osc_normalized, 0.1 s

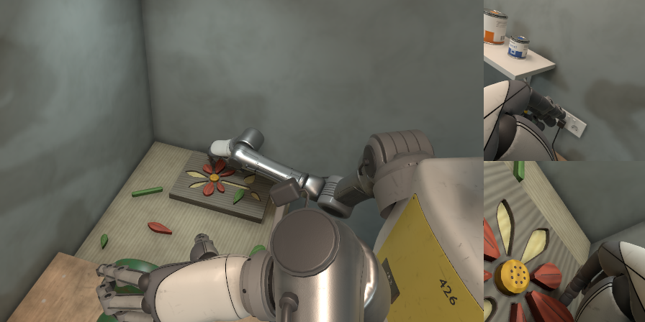R 343 -780 45, -10 -33 -94, 92 -40 4, 24, tips 14 21 134, 16 74 136, 7 49 68, -11 47 60. L 512 -25 629, 34 -72 -60, -91 -42 0, 104, tips 9 10 133, 25 -112 135, 6 -113 135, -11 -113 131. Camera 475 233 1039, -15 -71 -69, -99 13 9

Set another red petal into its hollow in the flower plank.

[0.000, 0.000, 0.000, 0.000, 0.000, 0.000, 0.38, -0.006, -0.030, -0.001, 0.000, 0.041, 0.001, 0.000, -0.003, 0.019, 0.000, -0.002, 0.017, 0.000, 0.000, 0.000, 0.000, 0.000, 0.000, -1.00, 0.000, 0.000, 0.000, 0.000, 0.000, 0.000, 0.000, 0.000, 0.000, 0.000, 0.000, 0.000]
